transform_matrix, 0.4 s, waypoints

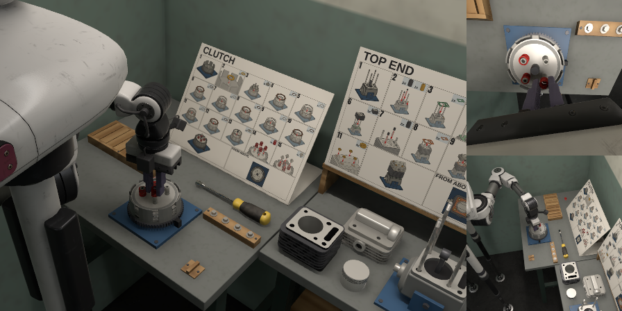R 526 -22 909, 0 0 -100, 8 -100 0, 16. Base. Camera -182 -522 1643, 74 33 -59, 45 -89 6
matrix: 0.997 0.076 -0.001 0.526 0.076 -0.997 0.003 -0.022 -0.001 -0.004 -1.000 0.909; gripper: 0.016
base: 0.000 0.000 0.000

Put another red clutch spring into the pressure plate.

matrix: 0.997 0.075 0.000 0.526 0.075 -0.997 0.006 -0.022 0.000 -0.006 -1.000 0.889; gripper: 0.000
